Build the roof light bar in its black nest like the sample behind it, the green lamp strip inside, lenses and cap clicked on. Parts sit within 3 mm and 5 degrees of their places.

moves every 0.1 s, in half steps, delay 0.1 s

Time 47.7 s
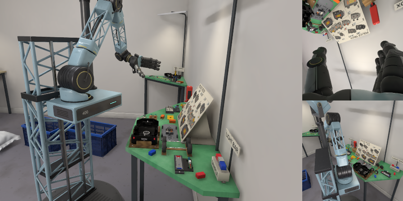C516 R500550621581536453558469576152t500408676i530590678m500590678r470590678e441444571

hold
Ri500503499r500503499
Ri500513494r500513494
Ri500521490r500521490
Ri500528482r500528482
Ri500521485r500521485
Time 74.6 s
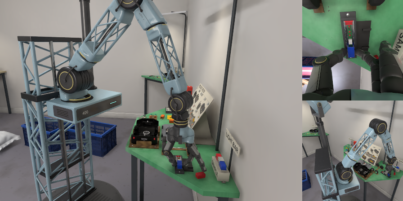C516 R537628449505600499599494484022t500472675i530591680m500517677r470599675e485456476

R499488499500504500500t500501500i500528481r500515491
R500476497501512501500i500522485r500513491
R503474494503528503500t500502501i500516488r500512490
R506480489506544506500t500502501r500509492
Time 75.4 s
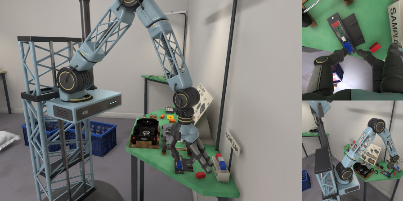C516 R539622446500600502581501442026t500474676i530613667m500523678r470624658e486456481

R508502489504546507500
R506504494501530504500
R501502496500516503500
R500504500
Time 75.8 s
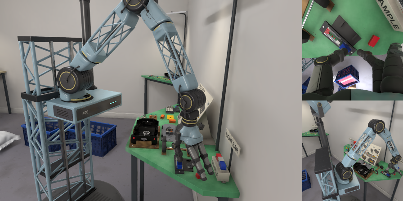C516 R540623444497600505561506421026t500474676i530613667m500523678r470624657e490459483

R501506501
R500506500
R500506500
R500508500e506506503
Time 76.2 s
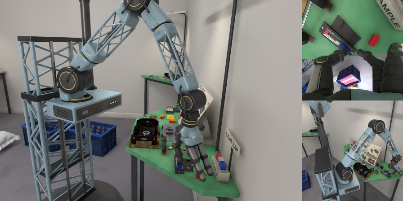C516 R540623444496600505560506420025t500474676i530613667m500523678r470624657e491460483

R500514500e509508503
R500520500e510512499
R501528499e513516493
R501536499e516520493
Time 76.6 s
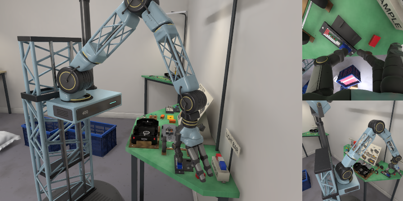C516 R540624444496600506560507420025t500475675i530613667m500523678r470625657e492460484

R501542499
R500546500
hold
R501544499t500499503
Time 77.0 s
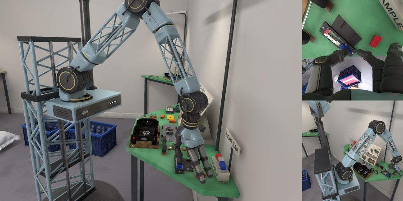C516 R540625444494600508560510421025t500475673i530613667m500523678r470625657e493462482

R501544499t500499504
hold
R501542499t500499505
R501536499
R500528500t500499505
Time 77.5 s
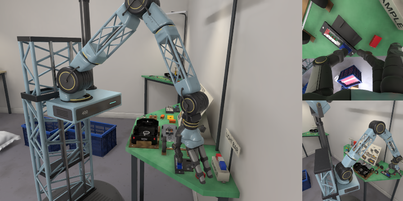C516 R540624444494599508560510421025t500475674i530613667m500523678r470625657e493462482

R500522500
R500518500
R500516500
R499512501
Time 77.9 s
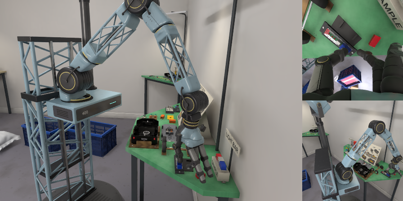C516 R540624444494600507560509420025t500475677i530613667m500523678r470625657e492461483

R499510501
R499508501t500498501
R500504500t500498500
R500496500497498497500t500499500
